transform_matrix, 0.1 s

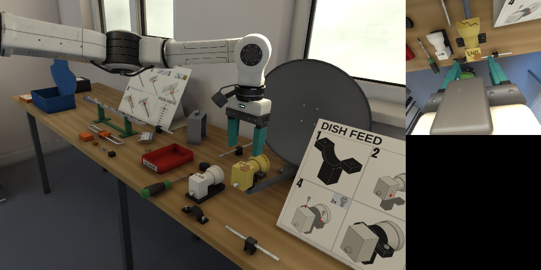R 766 -456 213, 0 0 -100, -12 -99 0, 64. Base. Camera 169 -772 526, 74 55 -39, 61 -79 2
matrix: 0.992 -0.122 -0.001 0.766 -0.122 -0.992 0.000 -0.456 -0.001 0.000 -1.000 0.213; gripper: 0.064
base: 0.000 0.000 0.000

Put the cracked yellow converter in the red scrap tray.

matrix: 0.992 -0.122 -0.001 0.766 -0.122 -0.992 0.000 -0.456 -0.001 0.000 -1.000 0.190
